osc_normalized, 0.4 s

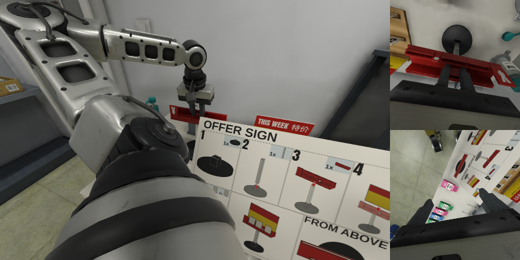R 403 9 355, 0 0 -100, 0 100 0, 110. L 227 498 183, 14 16 -98, -76 65 0, 22. Base. Head 71 36. Camera 69 82 434, 27 77 -58, 94 -33 0

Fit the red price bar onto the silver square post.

[0.000, 0.000, 0.000, 0.000, 0.000, 0.000, -1.00, 0.000, 0.000, 0.000, 0.002, -0.001, 0.001, 0.30, 0.000, 0.000, 0.000, 0.000, 0.000]
